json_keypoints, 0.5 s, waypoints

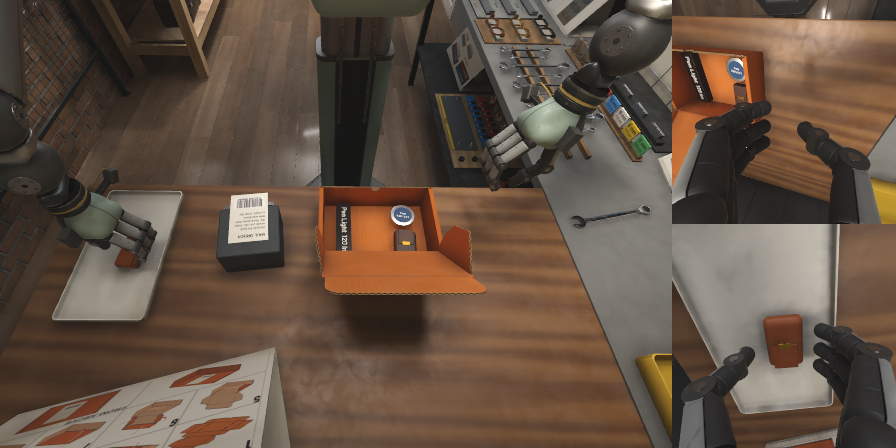R 512 -516 46, 0 0 -100, 13 99 0, 66, tips 0 -43 145, 23 41 147, 0 41 147, -23 41 147. L 474 215 175, 13 -25 -96, 9 97 -24, 29, tips 0 24 145, 23 -23 146, 0 -23 146, -23 -23 147. Base. Camera 823 -118 612, -52 4 -86, 6 100 2
{"right": {"points": [512.5, -516.1, 165.9, 506.8, -559.0, 46.0, 518.1, -473.6, 45.8], "thumb": [0.0, -42.7, 145.1], "index": [23.0, 40.9, 146.7], "middle": [0.0, 41.2, 146.6], "ring": [-23.0, 41.3, 146.9]}, "left": {"points": [459.5, 245.0, 289.8, 476.6, 238.4, 168.7, 472.4, 190.9, 180.6], "thumb": [0.0, 24.2, 145.0], "index": [23.0, -22.6, 146.4], "middle": [0.0, -22.6, 146.5], "ring": [-23.0, -22.8, 146.7]}, "base": [0.0, 0.0, 0.000]}

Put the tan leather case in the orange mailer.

{"right": {"points": [511.6, -516.2, 144.5, 507.0, -559.2, 24.7, 518.2, -474.2, 24.4], "thumb": [0.0, -42.4, 145.1], "index": [23.0, 40.7, 146.7], "middle": [0.0, 41.5, 146.6], "ring": [-23.0, 42.2, 146.9]}, "left": {"points": [459.5, 245.4, 289.8, 476.6, 238.6, 168.7, 472.4, 191.0, 180.8], "thumb": [0.0, 24.2, 144.9], "index": [23.0, -22.4, 146.3], "middle": [0.0, -22.5, 146.4], "ring": [-23.0, -22.2, 146.6]}}
